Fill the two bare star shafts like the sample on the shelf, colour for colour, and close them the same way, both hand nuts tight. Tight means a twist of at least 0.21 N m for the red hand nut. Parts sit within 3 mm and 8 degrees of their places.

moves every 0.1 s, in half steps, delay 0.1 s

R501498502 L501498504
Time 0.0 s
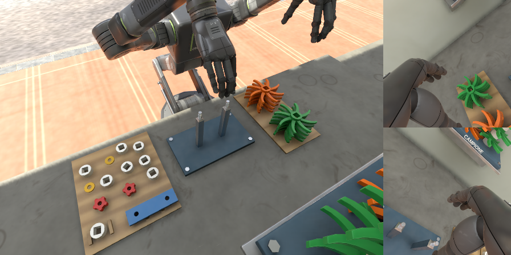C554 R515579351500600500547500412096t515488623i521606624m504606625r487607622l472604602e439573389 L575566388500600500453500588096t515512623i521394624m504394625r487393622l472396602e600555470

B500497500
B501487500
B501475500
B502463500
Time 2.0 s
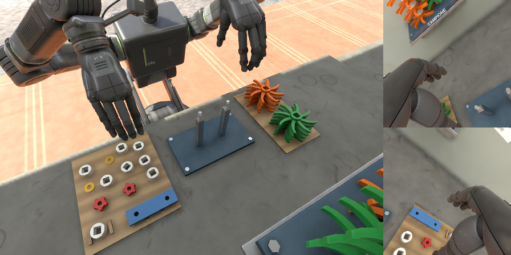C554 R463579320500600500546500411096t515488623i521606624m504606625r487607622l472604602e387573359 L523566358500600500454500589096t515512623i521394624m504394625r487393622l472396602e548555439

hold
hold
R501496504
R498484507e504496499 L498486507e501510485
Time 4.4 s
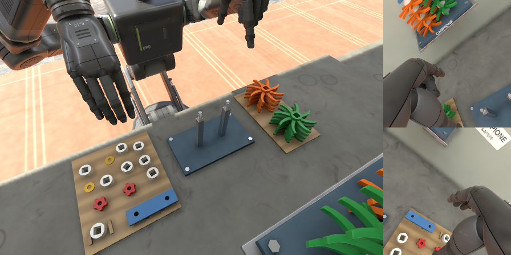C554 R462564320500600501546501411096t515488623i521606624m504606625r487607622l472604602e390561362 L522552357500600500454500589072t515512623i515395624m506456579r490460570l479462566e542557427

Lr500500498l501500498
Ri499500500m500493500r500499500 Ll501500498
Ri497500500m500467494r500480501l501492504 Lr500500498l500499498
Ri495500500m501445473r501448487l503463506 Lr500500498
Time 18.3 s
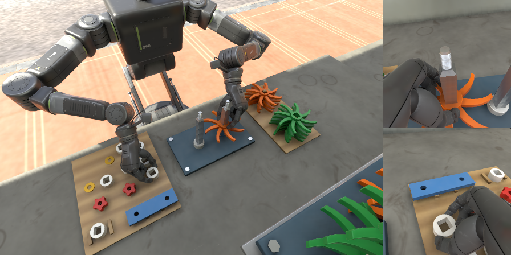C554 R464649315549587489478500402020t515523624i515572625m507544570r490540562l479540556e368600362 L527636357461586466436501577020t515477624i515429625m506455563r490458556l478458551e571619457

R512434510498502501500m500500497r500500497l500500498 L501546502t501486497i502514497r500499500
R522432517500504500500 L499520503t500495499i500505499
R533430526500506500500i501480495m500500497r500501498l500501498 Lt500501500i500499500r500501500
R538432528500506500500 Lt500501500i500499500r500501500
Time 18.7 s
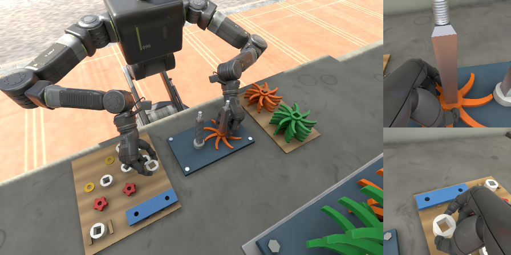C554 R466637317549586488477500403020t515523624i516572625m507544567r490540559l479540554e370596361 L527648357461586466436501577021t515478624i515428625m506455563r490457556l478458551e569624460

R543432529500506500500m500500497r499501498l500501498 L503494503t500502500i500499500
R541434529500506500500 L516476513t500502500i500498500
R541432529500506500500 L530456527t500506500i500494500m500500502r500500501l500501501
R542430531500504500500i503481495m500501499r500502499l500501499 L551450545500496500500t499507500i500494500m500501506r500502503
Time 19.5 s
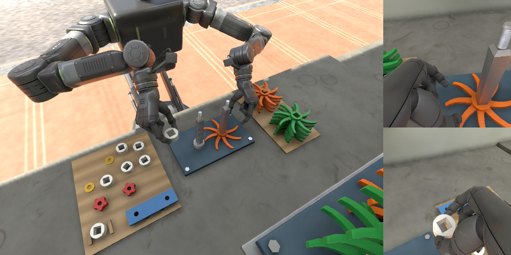C554 R484609329548586484469500405020t515522624i516571625m507545562r490543556l478542551e391583356 L542637367463586463431501572033t515486624i515420625m506457571r490460561l479460555e576617472

R555454537500504500500 L551466504502464499500r500500502l500501504
R559466542500504500500 L548470501502464499500r500500502l500500502
R562474545 L548470501502462499500m500500501r500500502
R565484546 L549470501502462499500r500500502
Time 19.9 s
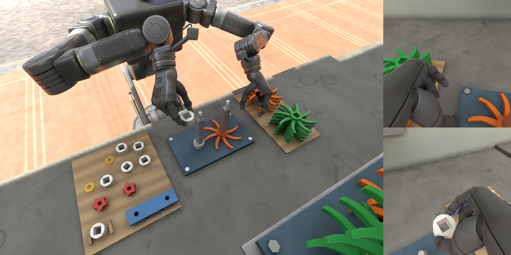C554 R496600337547587483466500406020t515523624i516571625m507545562r490543556l478542551e406577356 L554630368474586456414500552033t515487624i515420625m506457573r490460564l478461559e577613471

R564494544 L556472500502464499500
R564500544e570480521 L568474498499466498500
R565502546e566466527 L581480499499468498500
R565502546e564454534 L592490500502474499500
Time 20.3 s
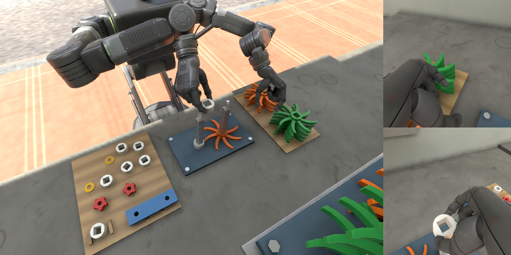C554 R510598346547587483465500406020t515523624i516571625m507545562r490543556l478542551e422573360 L567625368486586451404500527033t515487624i515420625m506457574r490460566l479461559e577611468

R561504543e560466533 L596502500502482499500
R549500535 L587508499
R533500526t503519495 L568512500
R516498513 L536506499
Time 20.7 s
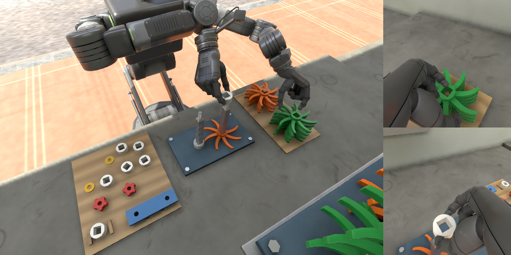C554 R524599355547587482465500406020t515522624i516571625m507545562r490543556l478542551e434566366 L588625368493587451401500513033t515487624i515420625m506457574r490460566l479461559e577609469

L508500499
hold
L496496501
hold
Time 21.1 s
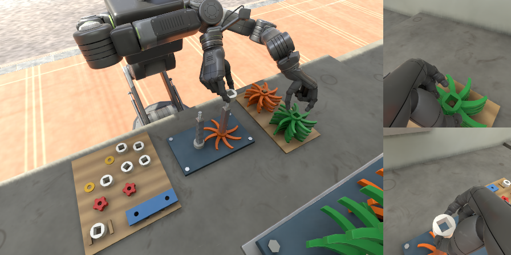C554 R526599357547587482465500406020t516523624i516571625m507545562r490543556l478542551e437566367 L593626367494587451401500514033t515487624i515420625m506457574r490460566l479461559e578609470

hold
R496498501
R494500500 L496496500
hold
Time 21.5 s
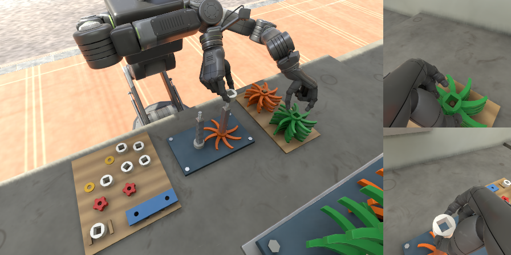C554 R526599357547587483465500406020t516523624i516571625m507545562r490543556l478542551e437566367 L593626367494587451401500514033t515487624i515420625m506457574r490460566l479461559e578609470

hold
R498496501
hold
R497510503500502500500 L502506499
R497534503500504500500 L511524496500498500500
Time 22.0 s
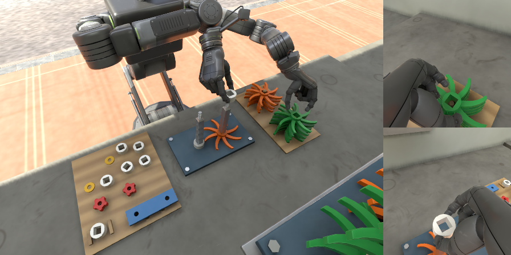C554 R526599357547587483465500406020t516523624i516571625m507545562r490543556l478542551e437566367 L593626367494587451401500514033t515487624i515420625m506457574r490460566l479461559e578609470

R499550503 L513538495
R499546503 L507538497e500510506
R496544501 L500526500498500501500t500494500i500505500
R496548501 L498510501t500489500i500511500
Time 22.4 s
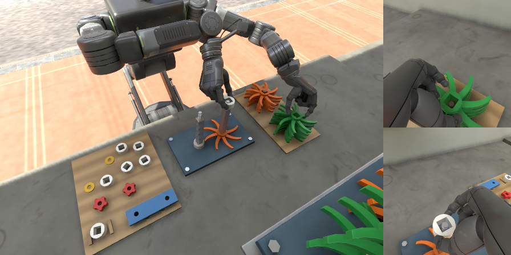C554 R526608357546587482464500407020t516523624i516571625m507545562r490543556l478542551e438570366 L595633366494587451401500513033t515487624i515420625m506457574r490460566l479461559e577612470

R496564501 L496500501500500500500t500488500i500511500
R499590503 Lt500497500i501504500
R498604501 Lt501492498i502509498m500500497r500500498l500500498
R498604501 Lt501485496i502516495r500500497l501500497
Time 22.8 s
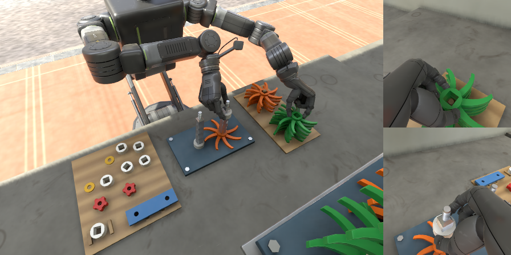C554 R526623357546587482464500407020t516523624i516572625m507545562r490543556l478542551e438578365 L595634366494586450401500513022t515479625i515427626m506457574r490460566l479461559e577612471

R497588503 L498488501t501483496i502516496m500500497r500500497
R499562503 L498468501t501480495i502518495m500500497r500500497l501499497
R498534501t501510498i500490498 L491446499m500500497r500500497
R498512501t501500500i500499500 L478434498m500500497r500500497l500500498
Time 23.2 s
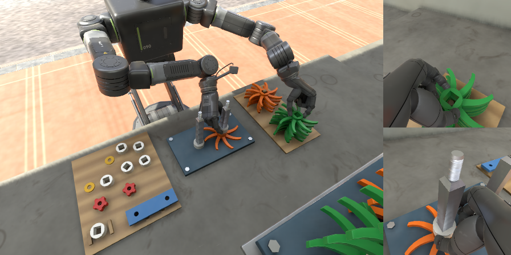C554 R526642357546587482464500407020t516523624i516572625m507545562r490543556l478542551e439588364 L595632366493587450401500513020t515478624i516429625m506457570r490460562l479461556e577611470

R496502501t500499500i500501500 L463430493m500500497r500500497l500500498
Rt500498500i501501500 L446436488
R489486504t500498500i500501500 L435440486m500500497r500499498l500499498
R472468511t500497500i500502500 L430440486e490474457
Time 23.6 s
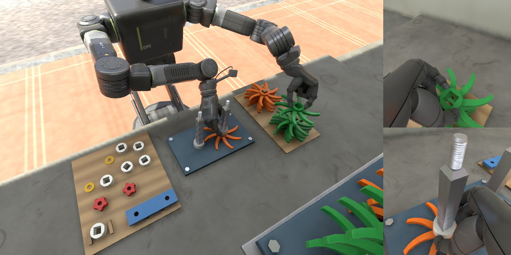C554 R526644357547587482464500407023t516521624i516575625m507545562r490543556l478542551e440589364 L588619365494586450401500513020t515478624i516429625m506457567r490460559l479460553e577607465

R448458520t500493500i500506500m500499504r500499504l500498503 L430440486e487470456
R421464530i500505500m500498507l500499503 L429440486m500499498r499499499l500499499
R408472533m500498507r500498507l501498505 L428444485
R402478529m500500506l501499503 L425450483
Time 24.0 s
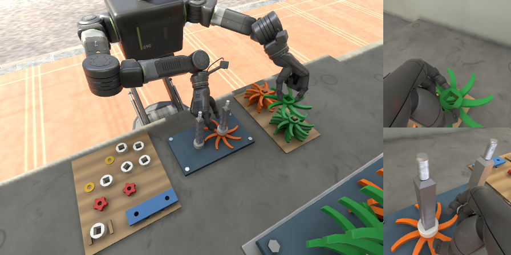C554 R516637361547586482464500407031t516515624i516579625m507544566r490542559l478541553e432584361 L574607361494586450401500513020t515478624i516429625m506456564r490459557l478459552e574601456

R401478516m500501505r500501503l500500503e430462484 L423458482t502481496m500499499r500499499
R398478502r500500502l500500503e418458486 L418466482
R397480488500498500500r500500502l500500502e401472486 L416474482e472468453
R396486475500494500500 L412482482e474450461
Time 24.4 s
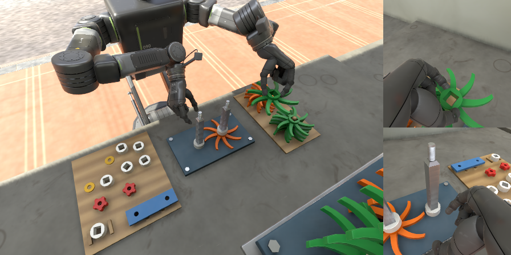C554 R495633365547586481464500407033t516514624i516580625m507544573r490541564l478540557e417578357 L558598358494586450401500513021t515478624i516429625m506455562r490458556l478458551e569597444

R400494467501488502500r500499501l501500501 L412488482e474440465
R401504465501480502500 L414496481e473440469
R401510465500474500500l500499501 L414502481e466434468
R401512465500470500500l500499501e326538549 L415500483e461436470
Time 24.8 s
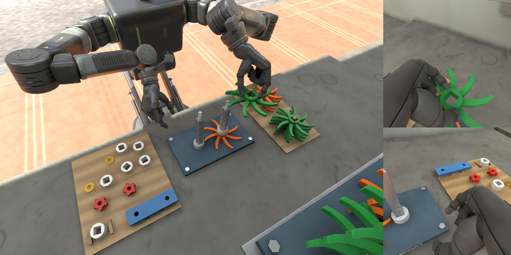C554 R474632358548587486473500404033t516514624i516580625m507544574r490540566l479540559e388577357 L539596353494586450401500513021t515478624i516429625m506455562r490458556l478458551e563585437

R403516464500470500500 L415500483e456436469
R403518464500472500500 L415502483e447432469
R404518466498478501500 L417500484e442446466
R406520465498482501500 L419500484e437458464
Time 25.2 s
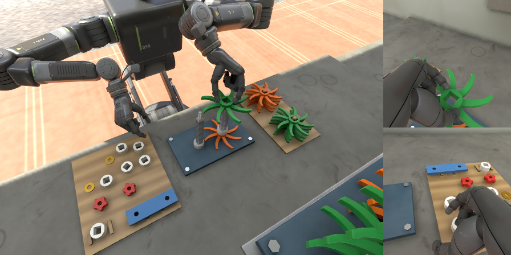C554 R453636351550586497494500400033t516514624i516580625m507544574r490540566l479539560e352585371 L521597349494586450401500512021t515478624i516429625m506455562r490458556l478458551e554571430

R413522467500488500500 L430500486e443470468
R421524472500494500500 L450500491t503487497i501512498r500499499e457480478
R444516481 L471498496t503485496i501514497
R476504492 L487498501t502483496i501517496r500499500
